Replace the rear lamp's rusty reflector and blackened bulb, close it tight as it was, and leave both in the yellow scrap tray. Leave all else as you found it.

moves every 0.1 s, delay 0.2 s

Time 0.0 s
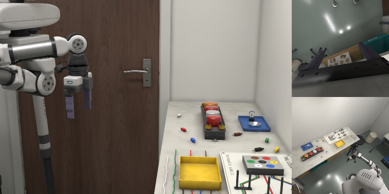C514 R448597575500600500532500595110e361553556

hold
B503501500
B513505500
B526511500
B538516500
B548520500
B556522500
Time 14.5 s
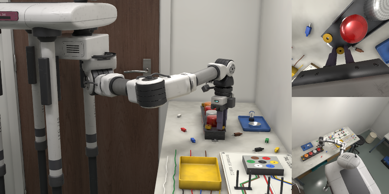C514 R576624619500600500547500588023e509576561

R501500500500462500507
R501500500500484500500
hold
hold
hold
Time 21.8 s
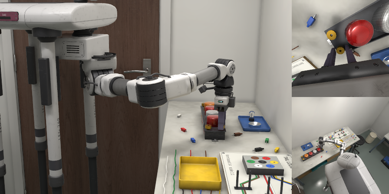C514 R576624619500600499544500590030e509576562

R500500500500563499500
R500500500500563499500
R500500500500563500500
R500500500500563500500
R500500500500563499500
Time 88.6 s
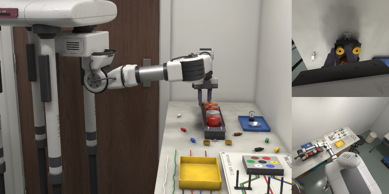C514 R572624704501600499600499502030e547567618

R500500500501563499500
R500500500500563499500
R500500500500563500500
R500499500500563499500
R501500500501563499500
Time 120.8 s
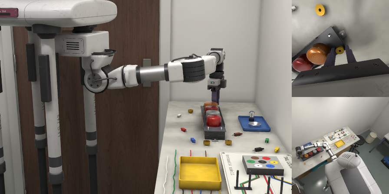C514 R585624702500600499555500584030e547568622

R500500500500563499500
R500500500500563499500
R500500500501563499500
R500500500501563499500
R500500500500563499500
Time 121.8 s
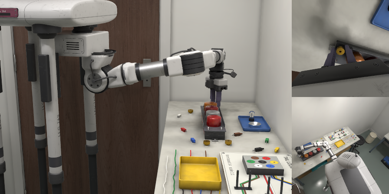C514 R584624702500600499533500405030e547562622

R500500500500563499500
R500500500500563499500
R500500500500563499500
R500500500501563500500
R500499500501559499470
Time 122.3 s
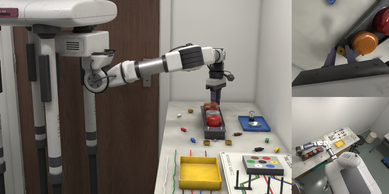C514 R584624702500600500429500429030e546558623

R500500500500538500500
R500500500500511500500
R500500500500478500500
R502500500500452500500
R502500500500439500500
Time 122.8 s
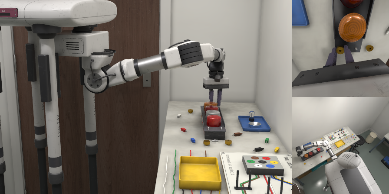C514 R584624703499600500401499484023e545554624

R502500500500436501500
R502500500500436501500
R502501500500436501500
R502501500500436501500
R502501500500435500500
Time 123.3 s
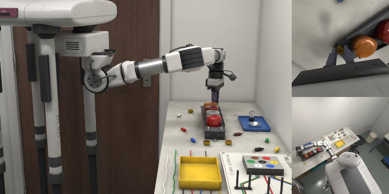C514 R584624702499600500465500406023e546558623

R502501500500435500500
R502501500499436500500
R502501501499436501500
R502501501500436501500
R502501501500435500500
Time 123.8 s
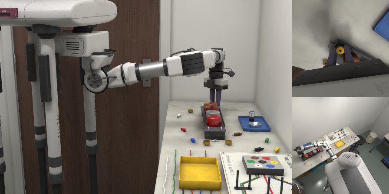C514 R584624702499600500569500427023e547562622

R502501501500435500500
R502501501500436501500
R501501501500436501500
R501501501500436501500
R501501501500435502500
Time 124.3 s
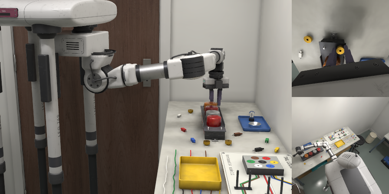C514 R584624702500600499596500530023e547565622

R501501501500435502500
R501501501500436502500
R501501501500436501500
R501501501500436501500e501510500
R501501501499435501500
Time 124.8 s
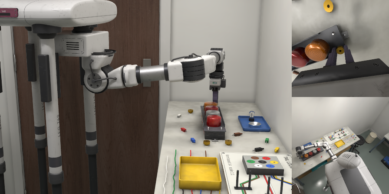C514 R584624702501600500526500597023e547568621

R501501501499439501510
R501501501500460501507
R501501500500483500500
hold
hold
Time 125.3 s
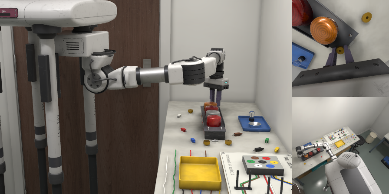C514 R584624702500600501433500575023e548571621

hold
hold
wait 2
R500500500500524500500
R500500500500549500500
R500500500500562499500
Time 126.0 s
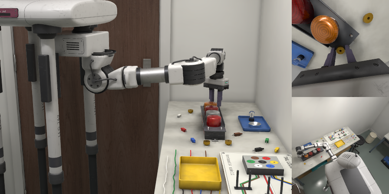C514 R585624702500600500431500572030e548571621

R500500500500563499500
R500500500500563499500
R500500500500563499500
R500499500500563499500
R500500500500563499500
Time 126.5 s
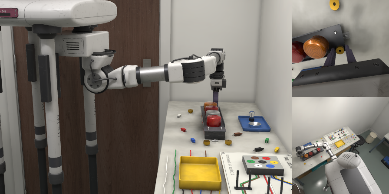C514 R585624702500600500523500597030e547569622

R500500500500563499500
R500500500500563499500
R500499500500563499500
R500500500500563499500
R500500500500563499500
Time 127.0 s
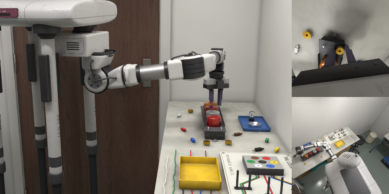C514 R585624702500600499597500522030e547566622

R500500500500564499500
R500499500500564498500
R500500500500563499500
R500500500500563499500
R501500500500563499500
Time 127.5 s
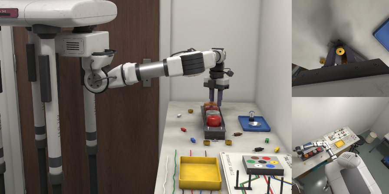C514 R584624702499600499562500422030e547562623

R500500500500563499500e499495500
R500500500500563499500
R500500500500563499500
R500499500500563499500
R500500500500563499500
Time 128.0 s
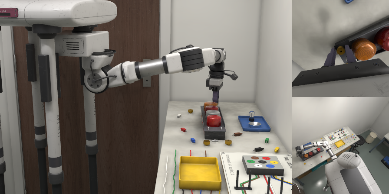C514 R584624702499600500457499410030e546559623

R500500500500559499470
R500500500500538499500
R500499500500511499500
R502499500500477500500
R502499500500452501500
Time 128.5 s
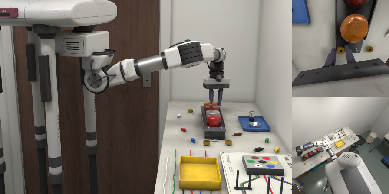C514 R584624703499600500401499486024e545554624

R502499500500439501500
R502498500500436501500
R502498500500436501500
R502498500500436501500
R502498500500435501500
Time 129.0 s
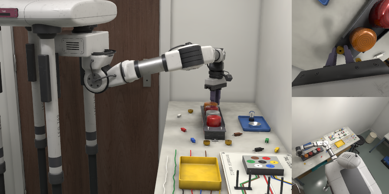C514 R584624702499600500437499422023e546557623

R502498500500435501500
R502498500500436501500
R502498500500436501500
R502498501500436500500
R502498501500435500500
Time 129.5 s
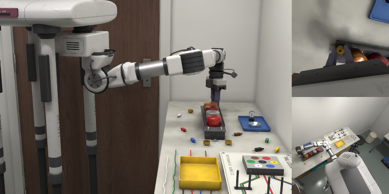C514 R584624702499600500542500409023e546562622

R502498501500435501500
R502498501500436501500
R502498501501436501500
R501498501501436501500
R501498501500435501500
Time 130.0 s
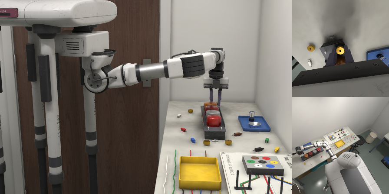C514 R584624702500600498600500498023e547565622

R501498501500435502500e501509500
R501498501500435502500
R501498501500436502500
R501499501500436501500
R500500501500436501500
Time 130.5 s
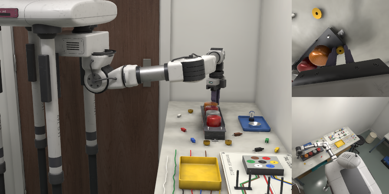C514 R584624702500600500546500589023e547568621

R500500501500436500500
R500500500500441501500
R500500500500462500500
R500500500500484500500
hold
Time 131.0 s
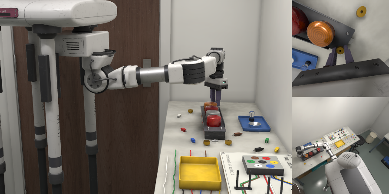C514 R584623702500600500441500581023e548570621

hold
R500495500
R501490501500503500500
R506487502500513500500
R512488503499525500500
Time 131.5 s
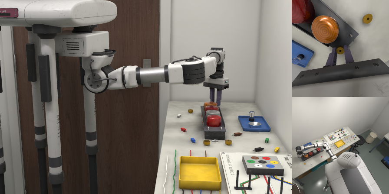C514 R584623702500600500430500571023e548570621

R518492505499539500500
R522497507500548499500
R524501507500553499500
R524505507500552499500
R521513506500541499500
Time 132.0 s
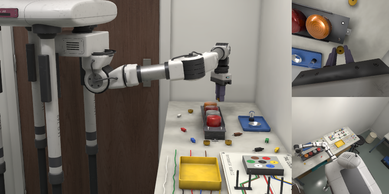C514 R590618704499600499465500594023e548567627

R516521505500529499500
R509528502500519499500
R503531500500512499500
R500526500
R499518500500502500500
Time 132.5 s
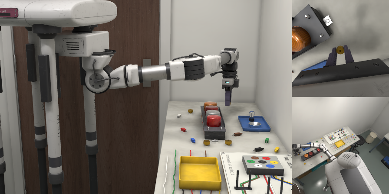C514 R601626707499600499539501592023e549570635

R500508500
hold
hold
R500502500500499500513
hold
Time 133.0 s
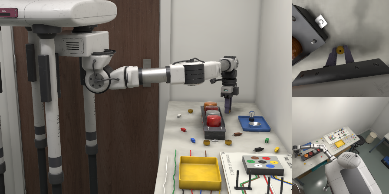C514 R601634707500600500544500590023e549574635

hold
R500502500500500500500
hold
hold
R500491500500501500500
R500476500500504500500
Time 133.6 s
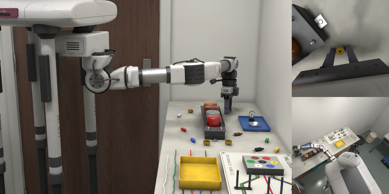C514 R601634707500600500543500590036e549574635

R500463499500506500500
R499459498500507500500
R495464491500510500500
R488472479501516500500
R481481465501523500540e495491457
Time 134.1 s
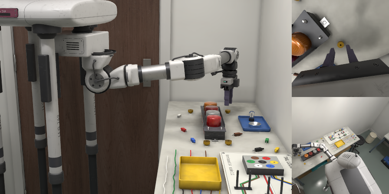C514 R600622707500600500550500587036e549568635

R476489457500529500540
R474495454500531500540
R473498453500530500540
R473499453500530500540
R473500453500530501540
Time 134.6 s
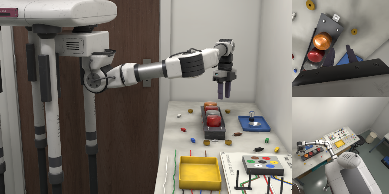C514 R591613690501600500580499560037e545562614

R474503454500531501532
R475508457500531500500
R480515467500527500500
R488522480500519501500
R496520492500511501500
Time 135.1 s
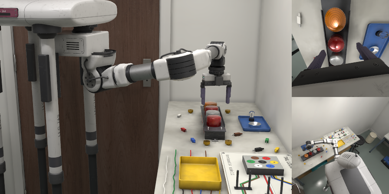C514 R577614667501600500600499510098e533560589

R499512498
hold
hold
hold
hold
